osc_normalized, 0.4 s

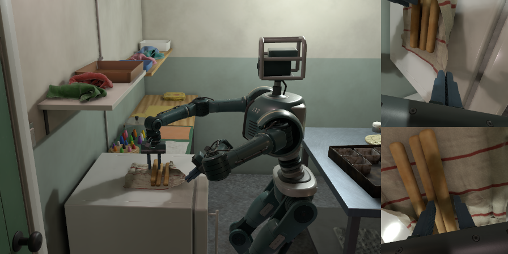R 567 1 48, 0 0 -100, 100 7 0, 33. L 402 123 50, 72 -1 -70, -70 1 -72, 2. Base. Camera 320 1575 773, 5 -95 -32, -100 -5 0

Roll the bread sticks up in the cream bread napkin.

[-0.165, -0.012, 0.083, 0.000, 0.000, 0.000, 0.46, 0.000, 0.000, 0.000, 0.000, 0.000, 0.000, 0.97, 0.000, 0.000, 0.000]
